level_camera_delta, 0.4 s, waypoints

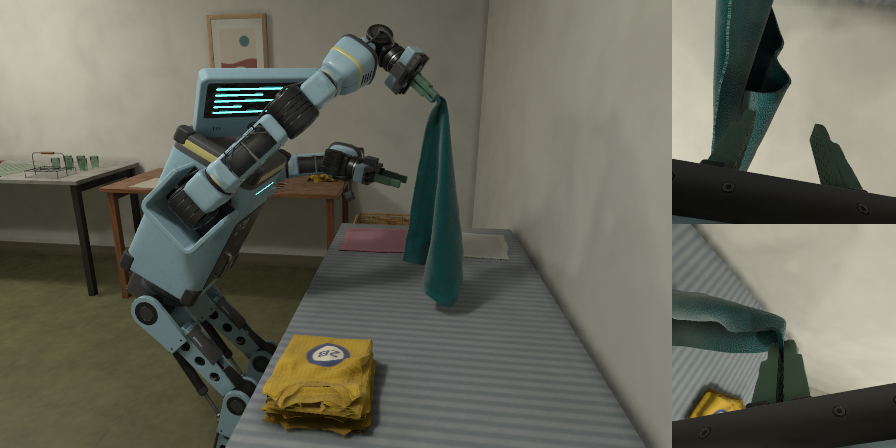R 236 39 1213, 61 62 -50, 48 -79 -38, 3. L 178 278 1340, 89 20 -40, 41 0 91, 56. Base. Camera 1388, 0 29 96, 100 1 0

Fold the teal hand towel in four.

R500500500500500500497 L500500500 B500500500
